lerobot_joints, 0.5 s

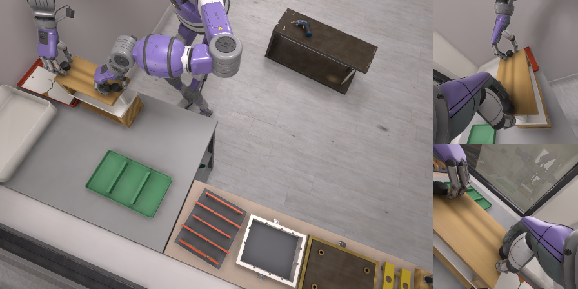R joints 121 42 -95 107 69 -58 43, 550 -70 988, -1 -1 -100, 87 49 -1, 43, tips 15 18 125, 21 76 126, 4 76 126, -13 76 122. L joints 120 62 -93 118 85 -53 9, 484 143 989, 0 1 -100, -66 75 0, 43, tips 16 -18 124, 21 -77 125, 3 -76 125, -13 -77 121. Torso joints 420. Base. Camera 621 741 1721, -28 -22 -94, -67 74 3
{"right_j1.pos": 121.4, "right_j2.pos": 41.9, "right_j3.pos": -95.3, "right_j4.pos": 106.6, "right_j5.pos": 68.7, "right_j6.pos": -58.2, "right_j7.pos": 42.6, "right_grip.pos": 45, "right_thumb_x.pos": 14.9, "right_thumb_y.pos": 17.6, "right_thumb_z.pos": 124.7, "right_index_x.pos": 21.1, "right_index_y.pos": 76.1, "right_index_z.pos": 125.8, "right_middle_x.pos": 4.0, "right_middle_y.pos": 75.6, "right_middle_z.pos": 125.7, "right_ring_x.pos": -13.0, "right_ring_y.pos": 76.2, "right_ring_z.pos": 121.6, "left_j1.pos": 119.6, "left_j2.pos": 61.6, "left_j3.pos": -92.8, "left_j4.pos": 117.7, "left_j5.pos": 85.2, "left_j6.pos": -52.6, "left_j7.pos": 9.1, "left_grip.pos": 45, "left_thumb_x.pos": 15.8, "left_thumb_y.pos": -17.8, "left_thumb_z.pos": 123.8, "left_index_x.pos": 21.2, "left_index_y.pos": -76.5, "left_index_z.pos": 125.3, "left_middle_x.pos": 3.4, "left_middle_y.pos": -75.8, "left_middle_z.pos": 124.9, "left_ring_x.pos": -12.7, "left_ring_y.pos": -76.5, "left_ring_z.pos": 121.5, "t1.pos": 420.1, "forward.pos": 0.0, "left.pos": 0.0, "turn_left.pos": 0.0}

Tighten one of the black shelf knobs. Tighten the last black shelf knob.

{"right_j1.pos": 112.4, "right_j2.pos": 37.9, "right_j3.pos": -83.0, "right_j4.pos": 83.8, "right_j5.pos": 109.1, "right_j6.pos": -65.0, "right_j7.pos": -40.5, "right_grip.pos": 45, "right_thumb_x.pos": 15.0, "right_thumb_y.pos": 17.3, "right_thumb_z.pos": 124.8, "right_index_x.pos": 21.9, "right_index_y.pos": 76.6, "right_index_z.pos": 125.8, "right_middle_x.pos": 4.0, "right_middle_y.pos": 76.2, "right_middle_z.pos": 125.7, "right_ring_x.pos": -12.9, "right_ring_y.pos": 76.4, "right_ring_z.pos": 121.6, "left_j1.pos": 119.6, "left_j2.pos": 52.0, "left_j3.pos": -93.0, "left_j4.pos": 127.6, "left_j5.pos": 54.4, "left_j6.pos": -82.3, "left_j7.pos": 82.6, "left_grip.pos": 45, "left_thumb_x.pos": 15.7, "left_thumb_y.pos": -17.7, "left_thumb_z.pos": 123.8, "left_index_x.pos": 21.2, "left_index_y.pos": -76.4, "left_index_z.pos": 125.4, "left_middle_x.pos": 3.5, "left_middle_y.pos": -75.2, "left_middle_z.pos": 124.9, "left_ring_x.pos": -12.7, "left_ring_y.pos": -76.6, "left_ring_z.pos": 121.5, "t1.pos": 421.5, "forward.pos": 0.0, "left.pos": 0.0, "turn_left.pos": 0.0}
